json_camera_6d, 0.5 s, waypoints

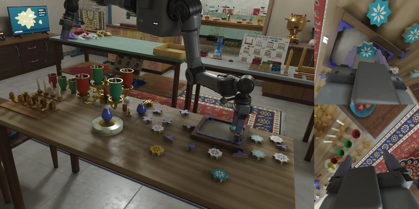R -597 -422 1562, -31 92 24, -47 -37 80, 94. L 367 103 1122, -5 91 42, -7 42 -91, 56. Base. Camera 605, 6 -91 -42
{"right": {"position": [-0.597, -0.422, 1.562], "rotation": [-0.826, -0.137, -0.547, -0.469, -0.371, 0.801], "gripper": 0.094}, "left": {"position": [0.367, 0.103, 1.122], "rotation": [0.996, 0.077, -0.043, -0.071, 0.416, -0.907], "gripper": 0.056}, "base": [0.000, 0.000, 0.000]}

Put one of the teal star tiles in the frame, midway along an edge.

{"right": {"position": [-0.597, -0.422, 1.562], "rotation": [-0.826, -0.137, -0.547, -0.469, -0.371, 0.802], "gripper": 0.094}, "left": {"position": [0.365, 0.113, 1.127], "rotation": [0.996, 0.080, -0.049, -0.078, 0.415, -0.906], "gripper": 0.052}, "base": [0.000, 0.000, 0.000]}
